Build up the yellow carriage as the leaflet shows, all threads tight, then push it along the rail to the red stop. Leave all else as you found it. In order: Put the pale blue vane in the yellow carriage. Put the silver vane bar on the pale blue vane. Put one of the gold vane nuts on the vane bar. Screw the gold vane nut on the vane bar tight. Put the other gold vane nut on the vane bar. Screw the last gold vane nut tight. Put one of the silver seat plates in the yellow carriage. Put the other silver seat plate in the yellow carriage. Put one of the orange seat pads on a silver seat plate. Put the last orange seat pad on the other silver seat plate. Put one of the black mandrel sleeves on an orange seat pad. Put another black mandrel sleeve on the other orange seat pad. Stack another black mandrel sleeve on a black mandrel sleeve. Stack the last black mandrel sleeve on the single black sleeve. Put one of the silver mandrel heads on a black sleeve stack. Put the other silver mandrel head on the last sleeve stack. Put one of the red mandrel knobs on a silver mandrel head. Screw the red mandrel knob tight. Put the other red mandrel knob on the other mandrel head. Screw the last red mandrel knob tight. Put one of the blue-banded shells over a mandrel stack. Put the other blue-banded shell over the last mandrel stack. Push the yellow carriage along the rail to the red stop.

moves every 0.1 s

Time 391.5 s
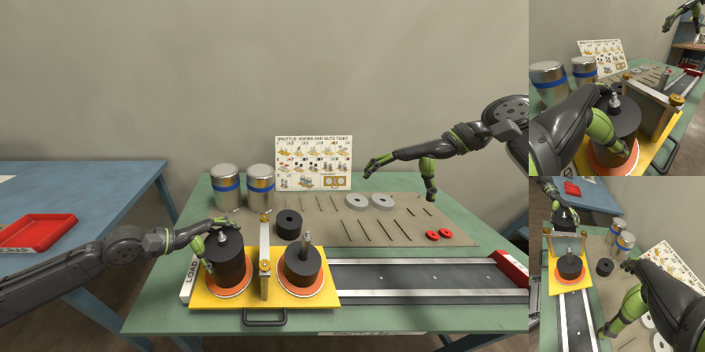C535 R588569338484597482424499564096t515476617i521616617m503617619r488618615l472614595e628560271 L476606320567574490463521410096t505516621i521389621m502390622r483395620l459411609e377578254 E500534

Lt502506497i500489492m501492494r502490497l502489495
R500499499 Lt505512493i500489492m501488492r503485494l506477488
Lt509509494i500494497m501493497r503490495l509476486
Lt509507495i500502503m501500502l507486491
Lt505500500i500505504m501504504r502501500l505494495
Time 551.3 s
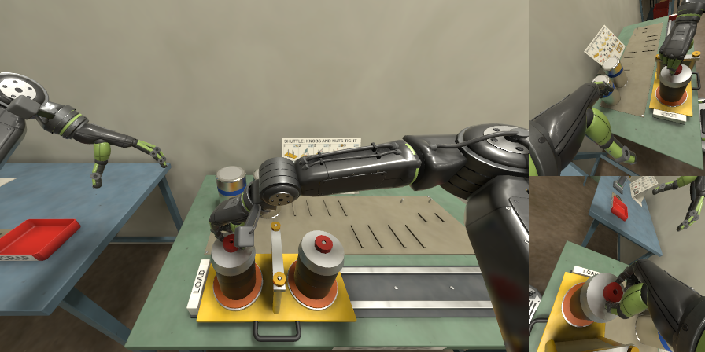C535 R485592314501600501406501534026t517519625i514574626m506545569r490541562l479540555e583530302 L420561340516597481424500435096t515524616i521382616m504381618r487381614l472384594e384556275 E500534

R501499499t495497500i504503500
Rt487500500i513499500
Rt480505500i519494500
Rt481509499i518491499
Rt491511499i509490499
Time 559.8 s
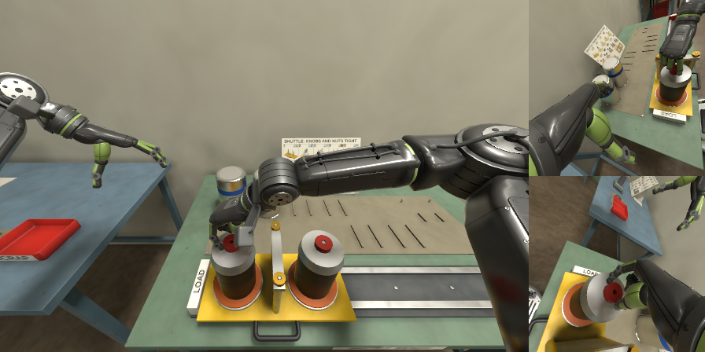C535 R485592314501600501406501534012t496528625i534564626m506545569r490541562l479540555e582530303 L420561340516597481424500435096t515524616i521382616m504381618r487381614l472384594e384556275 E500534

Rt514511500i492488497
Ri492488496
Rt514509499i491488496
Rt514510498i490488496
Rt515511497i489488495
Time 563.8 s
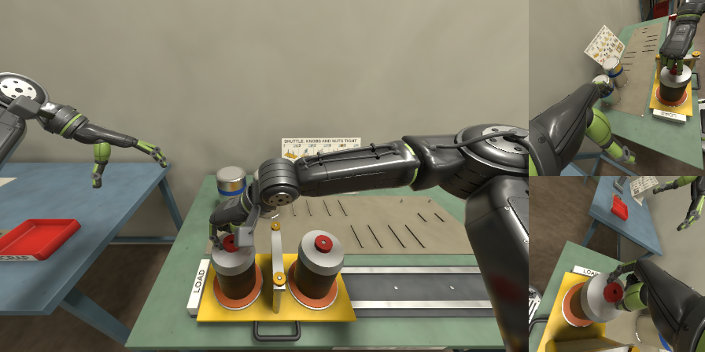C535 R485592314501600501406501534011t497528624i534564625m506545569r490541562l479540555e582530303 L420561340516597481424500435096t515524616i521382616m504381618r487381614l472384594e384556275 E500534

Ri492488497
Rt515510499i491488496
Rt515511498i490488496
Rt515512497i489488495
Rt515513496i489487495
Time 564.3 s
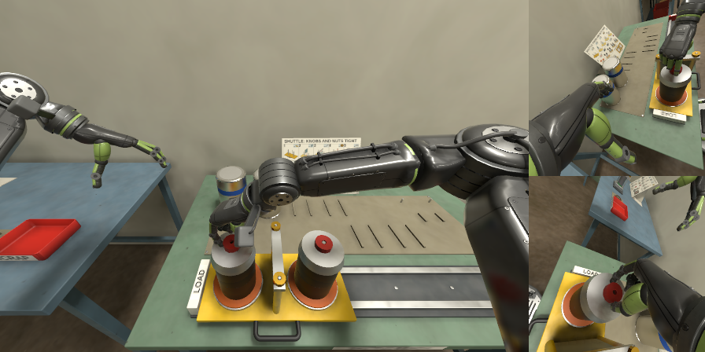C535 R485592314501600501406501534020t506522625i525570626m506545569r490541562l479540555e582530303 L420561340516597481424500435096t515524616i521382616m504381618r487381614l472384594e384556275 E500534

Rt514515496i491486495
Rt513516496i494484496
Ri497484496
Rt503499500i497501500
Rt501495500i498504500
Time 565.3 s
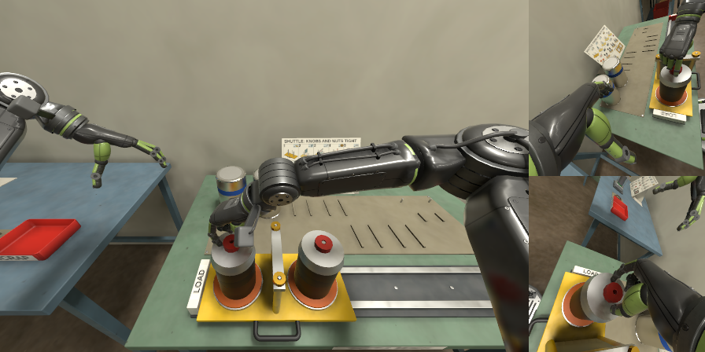C535 R485592314501600501406501534025t500519625i531572626m506545569r490541562l479540555e582530303 L420561340516597481424500435096t515524616i521382616m504381618r487381614l472384594e384556275 E500534

Rt493511499i507490499
Rt504515500i497487498
Rt511517499i491484496
Rt514511500
Ri492488497
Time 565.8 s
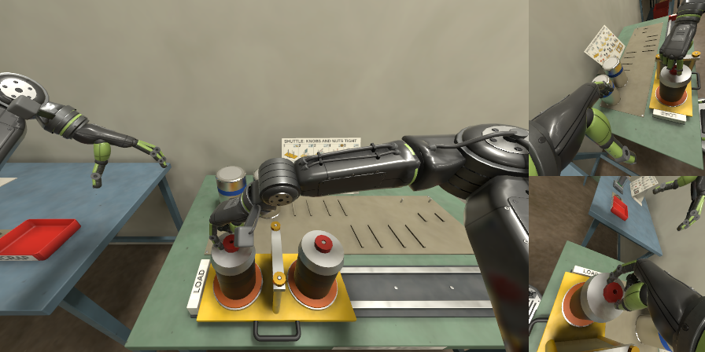C535 R485592314501600501406501534012t498528625i533565625m506545569r490541562l479540555e582530303 L420561340516597481424500435096t515524616i521382616m504381618r487381614l472384594e384556275 E500534

Rt514509499i491488496
Rt514510498i490488496
Rt515511497i490488495
Rt515512497i490488496
Rt515514497i491487496
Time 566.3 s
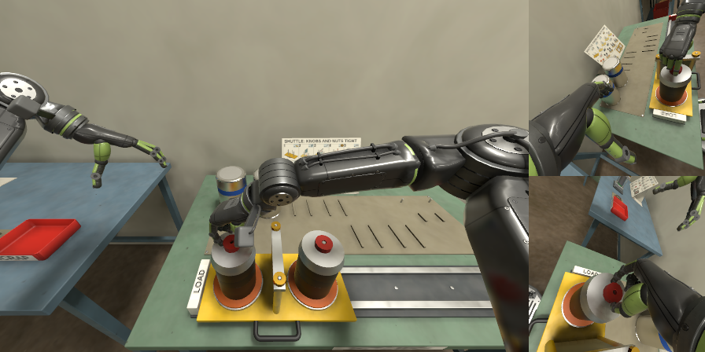C535 R485592314501600501406501534021t507522625i523570626m506545569r490541562l479540555e582530302 L420561340516597481424500435096t515524616i521382616m504381618r487381614l472384594e384556275 E500534

Rt514515496i492485496
Rt512517496
Rt505500500i496500500
Rt502497500i498503500
Rt501495500i499504500
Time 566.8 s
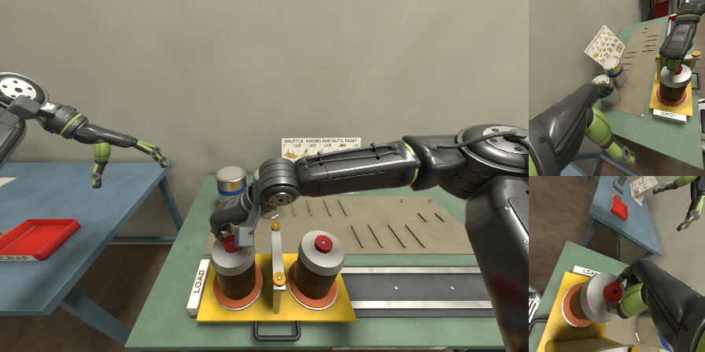C535 R485592314501600501406501534026t517519625i514574626m506545569r490541562l479540555e582530302 L420561340516597481424500435096t515524616i521382616m504381618r487381614l472384594e384556275 E500534

Rt497496499i503503499
Rt489499500i511500500
Rt481505500i518495500
Rt480509500i518492500
Rt488510499i511491499
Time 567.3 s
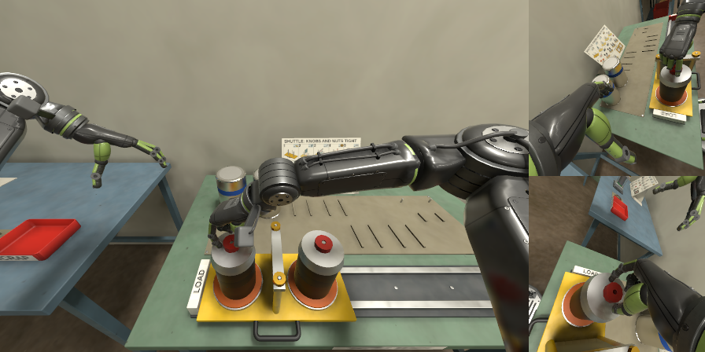C535 R485592314501600501406501534021t497521625i534570626m506545569r490541562l479540555e582530303 L420561340516597481424500435096t515524616i521382616m504381618r487381614l472384594e384556275 E500534

Rt500513500i501488499
Rt509516499i493485497
Rt512516499i491484496
Rt513510500i491488497
Rt513509499i491488496
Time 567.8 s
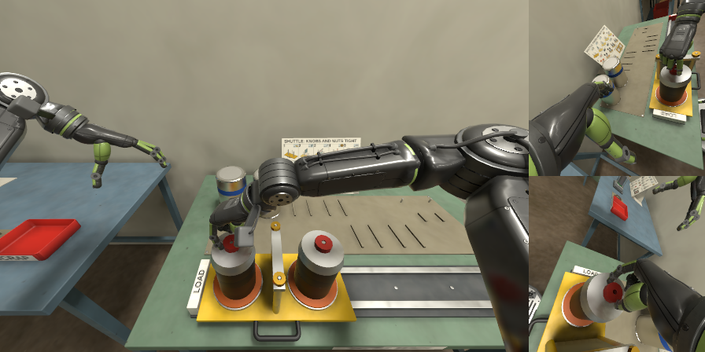C535 R485592314501600501406501534013t498528625i533565626m506545569r490541562l479540555e582530303 L420561340516597481424500435096t515524616i521382616m504381618r487381614l472384594e384556275 E500534

Rt514509499i490488496
Rt515511498i491488496
Rt515512497i490488495
Rt516514496i491487495
Rt515515496i491486495
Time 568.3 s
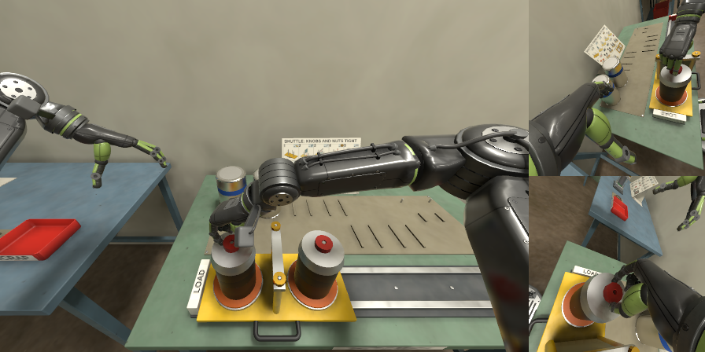C535 R485592314501600501406501534022t509522625i522571626m506545569r490541562l479540555e582530303 L420561340516597481424500435096t515524616i521382616m504381618r487381614l472384594e384556275 E500534

Rt513516496i494484496
R501499499t510517496i496483496
Rt503498500i497501500
Rt501495500i499504500
Rt498495500i501504500
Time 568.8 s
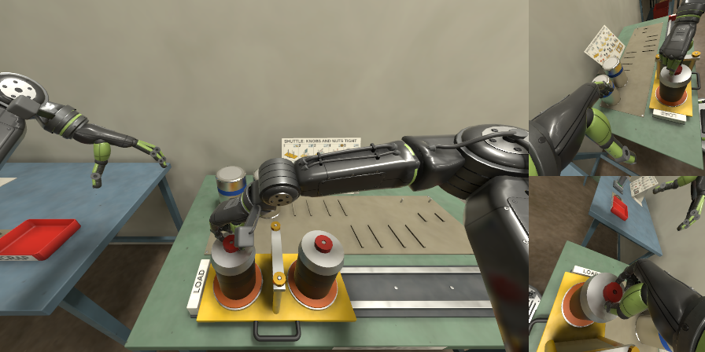C535 R485592314501600501406501534027t517518625i514575626m506545569r490541562l479540555e582530303 L420561340516597481424500435096t515524616i521382616m504381618r487381614l472384594e384556275 E500534

Rt492498500i508502500
Rt483502500i515497500
Rt479507500i519493500
Rt484510500i514491500
Rt495512500i505489499
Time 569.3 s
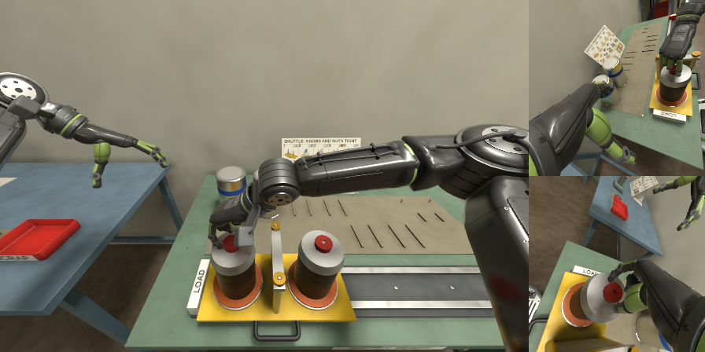C535 R485592314501600501406501534019t495523625i535569626m506545569r490541562l479540555e582530303 L420561340516597481424500435096t515524616i521382616m504381618r487381614l472384594e384556275 E500534

Rt506515500i495486498
Rt511516499i491484496
Rt514511500i492487497
Rt514509500i492488496
Rt514509499i491488496
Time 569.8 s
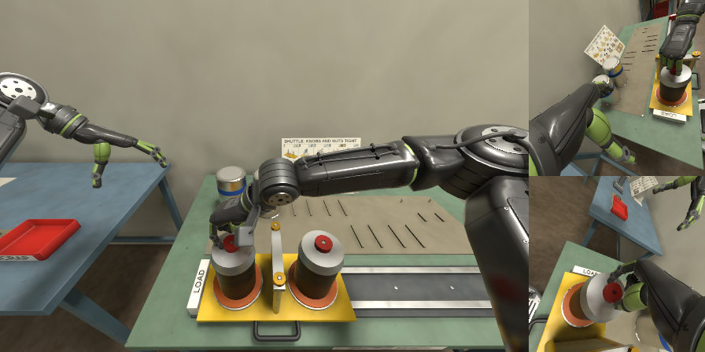C535 R485592314501600501406501534014t499527625i532566626m506545569r490541562l479540555e582530303 L420561340516597481424500435096t515524616i521382616m504381618r487381614l472384594e384556275 E500534

Rt514510498i490488495
Rt515512497i490488495
Rt515513497i490487496
Rt515514496i492486496
Rt513516496i493485496
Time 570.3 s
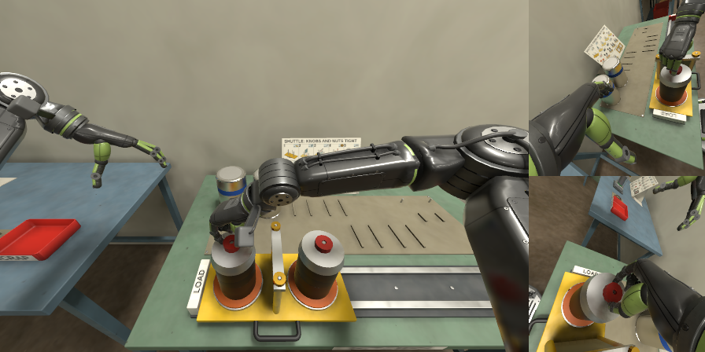C535 R485592314501600501406501534022t511521625i519571626m506545569r490541562l479540555e582530303 L420561340516597481424500435096t515524616i521382616m504381618r487381614l472384594e384556275 E500534

Rt511517496
Rt504499500i496501500
Rt502496500i499504500
Rt500495500i499504500
Rt495497500i504503500
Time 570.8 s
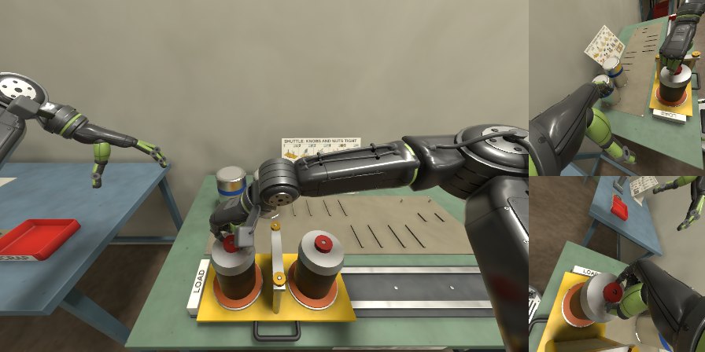C535 R485592314501600501406501534028t517517625i514575626m506545569r490541562l479540555e582530303 L420561340516597481424500435096t515524616i521382616m504381618r487381614l472384594e384556275 E500534

Rt487500500i512499500
Rt481506500i519495500
Rt481509499i518492500
Rt490511499i509490499
Rt502514499i499487498
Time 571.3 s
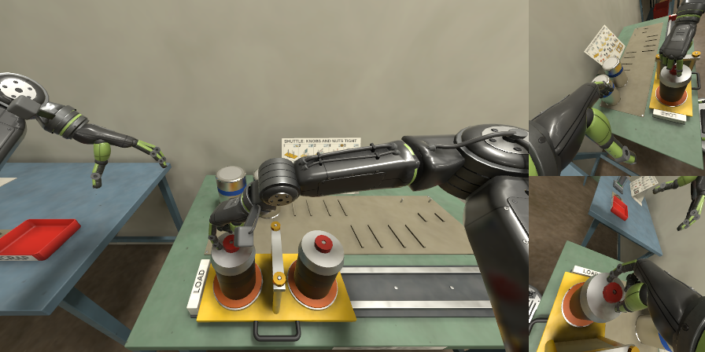C535 R485592314501600501406501534016t494525624i535567626m506545569r490541562l479540555e582530303 L420561340516597481424500435096t515524616i521382616m504381618r487381614l472384594e384556275 E500534

Rt511516500i492484497
Rt514511500i492487497
Ri492488497
Rt514510499i492488496
Rt514510499i490488496
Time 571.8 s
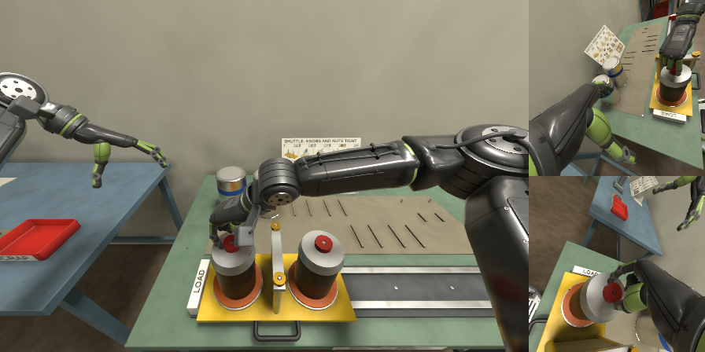C535 R485592314501600501406501534014t500527625i532566626m506545569r490541562l479540555e582530303 L420561340516597481424500435096t515524616i521382616m504381618r487381614l472384594e384556275 E500534

Rt515511498i490488496
Rt516512497i490488495
Rt516513496i491487495
Rt515515496i492486495
Rt513516496i494484496
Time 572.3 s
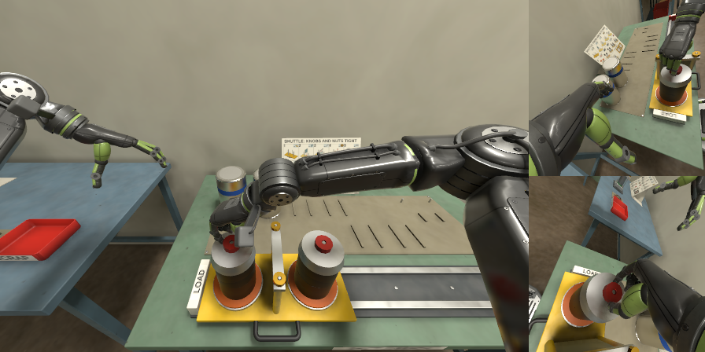C535 R485592314501600501406501534023t512521625i518571626m506545569r490541562l479540555e582530302 L420561340516597481424500435096t515524616i521382616m504381618r487381614l472384594e384556275 E500534

Rt506500500i494500500
Rt504498500i497502500
Rt502495500i498504500
R501499498t499496500i502503500
Rt490499500i509501500
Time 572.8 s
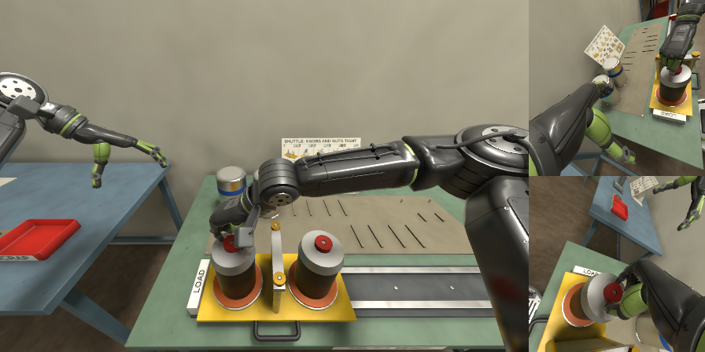C535 R485592314501600501406501534029t516516625i515576626m506545569r490541562l479540555e582530303 L420561340516597481424500435096t515524616i521382616m504381618r487381614l472384594e384556275 E500534

Rt482504500i517496500
Rt480508500i519492500
Rt487510499i513491499
Rt498512500i503489499
Rt508515500i494486497
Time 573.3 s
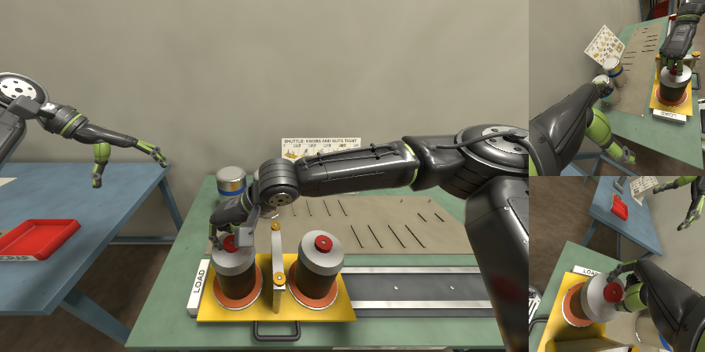C535 R485592314501600501406501534013t496527625i535565625m506545569r490541562l479540555e582530303 L420561340516597481424500435096t515524616i521382616m504381618r487381614l472384594e384556275 E500534

Rt511516499i491484496
Rt513510500i492487497
Rt513510500i491488497
Rt514510499i490488496
Rt515511498i490488496
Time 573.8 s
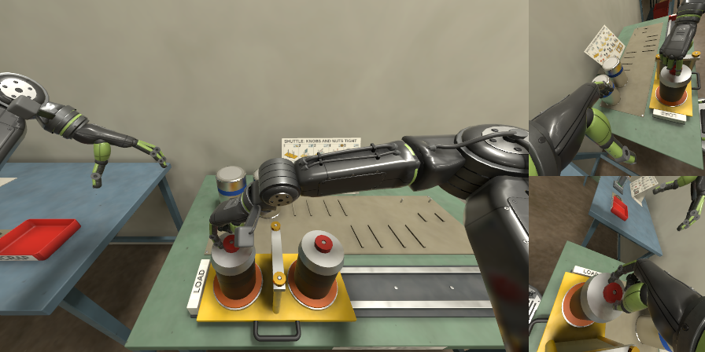C535 R485592314501600501406501534016t501525625i530567626m506545569r490541562l479540555e582530303 L420561340516597481424500435096t515524616i521382616m504381618r487381614l472384594e384556275 E500534

Rt515512497i490488495
Rt515513496i490487495
Rt514515496i491486495
Rt512516496
Rt509517496i497484496
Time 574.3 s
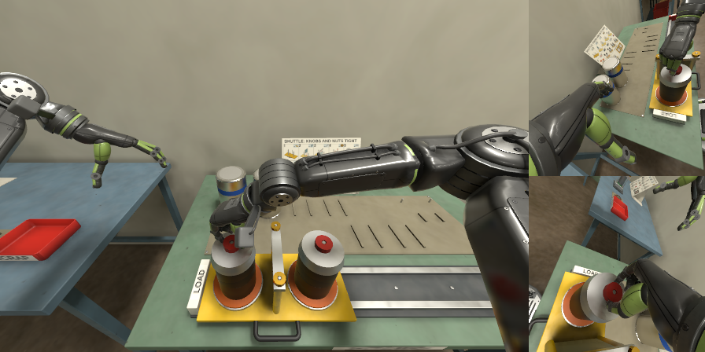C535 R485592314501600501406501534022t515521625i516572625m506545569r490541562l479540555e582530303 L420561340516597481424500435096t515524616i521382616m504381618r487381614l472384594e384556275 E500534

Rt503499499i497501500
Rt501495499i498504500
Ri500504500
Rt493497500i506502500
Rt485501500i514498500
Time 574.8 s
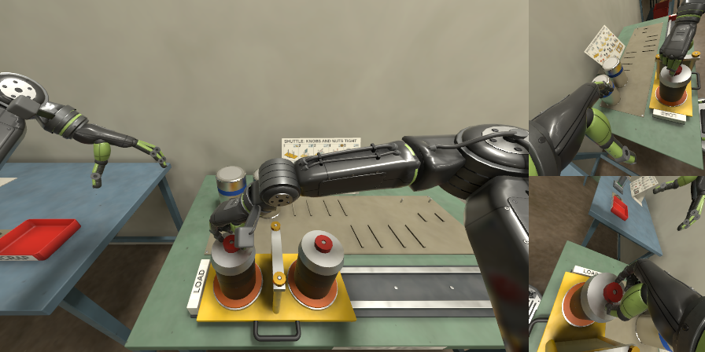C535 R485592314501600501406501534029t514516624i517576626m506545569r490541562l479540555e582530303 L420561340516597481424500435096t515524616i521382616m504381618r487381614l472384594e384556275 E500534

Rt479506500i519493500
Rt482509500i516492500
Rt493511500i507490499
Rt505514500i497487498
Rt512517500i492484497
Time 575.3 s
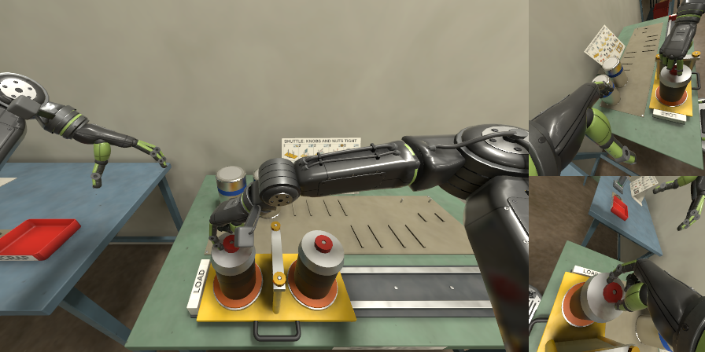C535 R485592314501600501406501534012t497528625i534565625m506545569r490541562l479540555e582530303 L420561340516597481424500435096t515524616i521382616m504381618r487381614l472384594e384556275 E500534

Rt514511500i492487497
Ri492488497
Rt514509499i491488496
Rt514510498i490488495
Rt515511497i490488495
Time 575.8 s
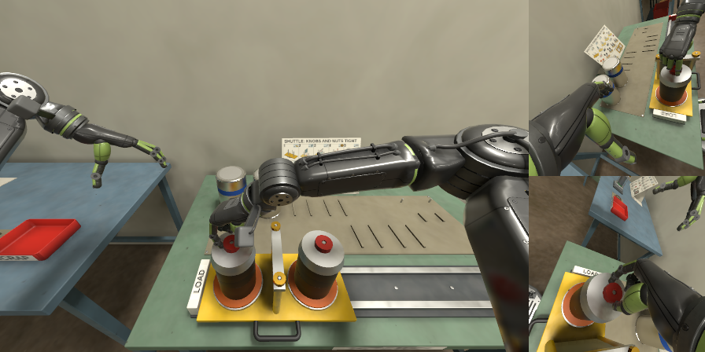C535 R485592314501600501406501534017t502525625i529568626m506545569r490541562l479540555e582530303 L420561340516597481424500435096t515524616i521382616m504381618r487381614l472384594e384556275 E500534

Rt515512497i490488495
Rt515514497i491486496
Rt514515496i492485496
Rt512516496
Rt505499500i496500500
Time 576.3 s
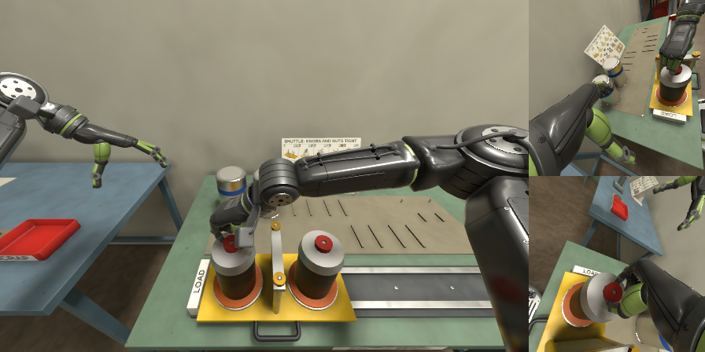C535 R485592314501600501406501534023t516521625i515572626m506545569r490541562l479540555e582530302 L420561340516597481424500435096t515524616i521382616m504381618r487381614l472384594e384556275 E500534

Rt502497500i498503500
Rt501495500i499504500
Rt497496500i503503500
Rt489499500i511500500
Rt481504500i518495500
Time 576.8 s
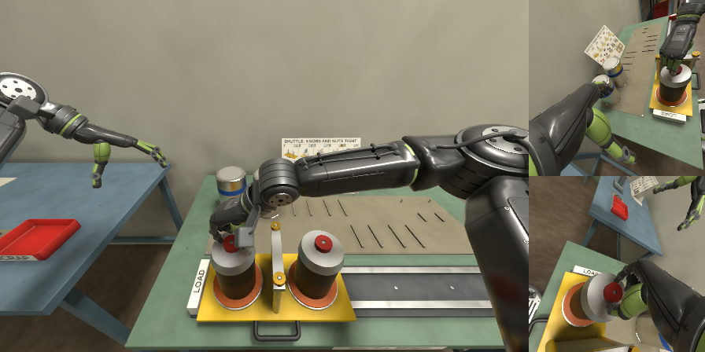C535 R485592314501600501406501534029t510516625i521576626m506545569r490541562l479540555e582530303 L420561340516597481424500435096t515524616i521382616m504381618r487381614l472384594e384556275 E500534

Rt480509499i518491499
Rt488510499i511490499
Rt500513500i501488499
Rt509516500i493486498
Rt512516499i491485496
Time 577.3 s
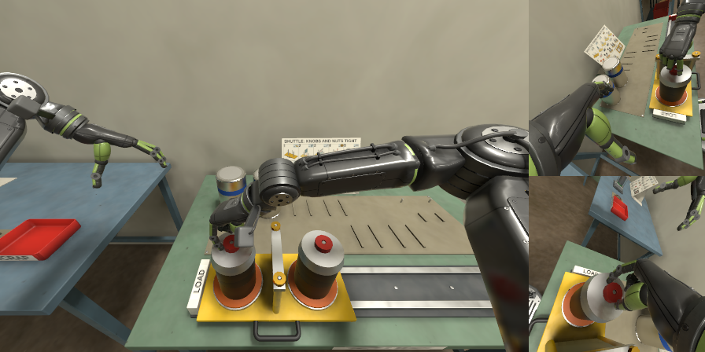C535 R485592314501600501406501534012t497528625i534564626m506545569r490541562l479540555e582530303 L420561340516597481424500435096t515524616i521382616m504381618r487381614l472384594e384556275 E500534

Rt513510500i491488497
R501500499t513509499i491488496
Rt514509499i490488496
Rt515511498i490488495
Rt516512497i491488495
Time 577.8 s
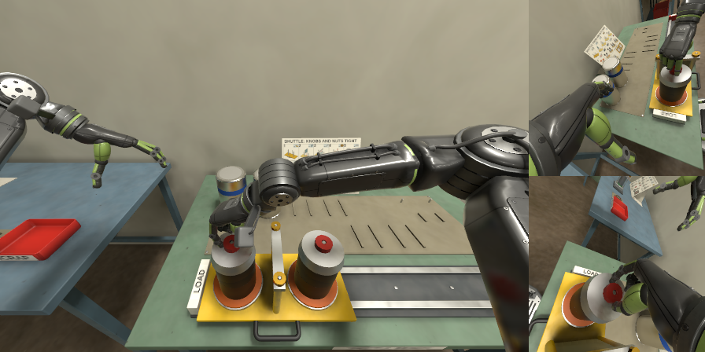C535 R485592314501600501406501534018t503523625i527568626m506545569r490541562l479540555e582530303 L420561340516597481424500435096t515524616i521382616m504381618r487381614l472384594e384556275 E500534

Rt516514496i491487495
Rt515515496i492486496
Rt513516496i493484496
hold
Rt503498500i497501500
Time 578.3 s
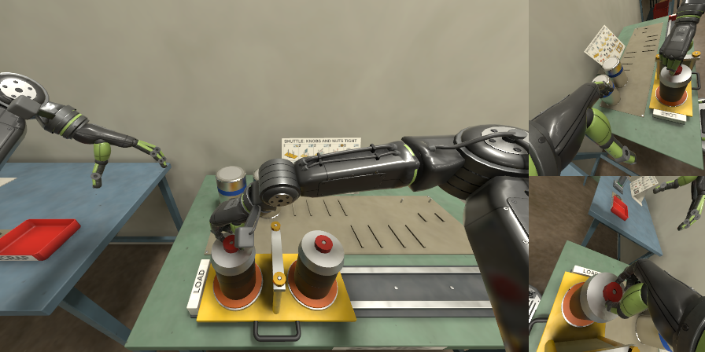C535 R485592314501600501406501534023t518521625i514572625m506545569r490541562l479540555e582530303 L420561340516597481424500435096t515524616i521382616m504381618r487381614l472384594e384556275 E500534

Rt500495500i499504500
Rt498495500i501504500
Rt492498500i508502500
Rt484502500i516497500
Rt479507500i519492500
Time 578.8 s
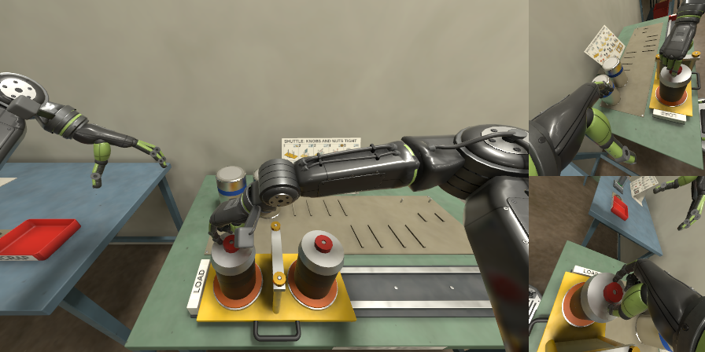C535 R485592314501600501406501534028t506517625i525575626m506545569r490541562l479540555e582530303 L420561340516597481424500435096t515524616i521382616m504381618r487381614l472384594e384556275 E500534

Rt484510500i514491500
Rt495512500i505489499
Rt507515500i496486498
Rt511516499i491484496
Rt514511500i492488497
